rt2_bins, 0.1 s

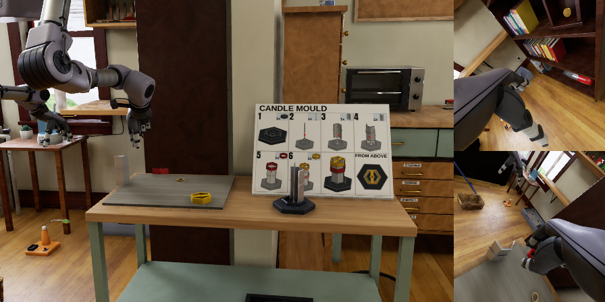R 228 -243 147, 4 -1 -100, 66 75 2, 2, tips 15 34 124, 22 59 125, 5 43 74, -11 40 66, -27 37 59. L 299 223 95, 0 0 -100, -100 0 0, 96, tips 15 12 123, 26 -105 124, 5 -106 125, -16 -106 122, -40 -102 103. Base. Camera -806 -1152 443, 85 47 -24, 48 -88 -2

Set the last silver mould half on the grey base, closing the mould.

0 123 134 125 129 128 134 248 128 128 128 128 128 128 128 128 128 128 128 128 128 128 128 128 128 128 128 128 128 0 128 128 128 128 128 128 128 128 128 128 128 128 128 128 128 128 128 128
